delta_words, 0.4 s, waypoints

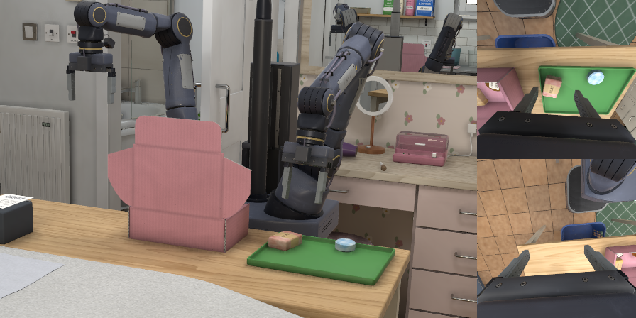R -393 287 2125, 0 100 0, 94 0 -35, 110. L 163 454 1768, -12 97 -23, 90 0 -44, 72. Base. Camera 567, 1 21 98, 100 -3 0

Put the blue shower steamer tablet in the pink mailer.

R right 0 L right 108 down 27 near 45 cw 3 B500500500
